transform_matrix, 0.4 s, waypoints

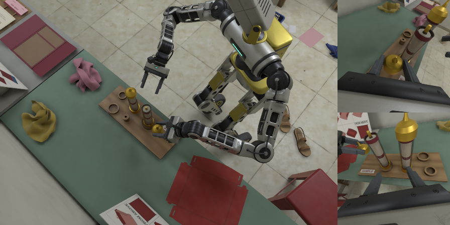R 507 -99 135, 67 50 -54, 60 -80 0, 68. L 567 102 125, 58 -58 -57, -71 -70 0, 50. Camera 736 543 1333, -19 -37 -91, -88 47 0
right matrix: 0.435 0.597 0.674 0.507 0.325 -0.802 0.501 -0.099 0.840 0.002 -0.543 0.135; gripper: 0.068
left matrix: 0.399 -0.712 0.578 0.567 -0.409 -0.702 -0.583 0.102 0.821 -0.003 -0.572 0.125; gripper: 0.050

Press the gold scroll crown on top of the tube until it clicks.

right matrix: 0.436 0.597 0.674 0.507 0.325 -0.803 0.500 -0.099 0.839 0.001 -0.544 0.135
left matrix: 0.400 -0.713 0.576 0.571 -0.408 -0.701 -0.585 0.055 0.821 -0.001 -0.571 0.232; gripper: 0.040
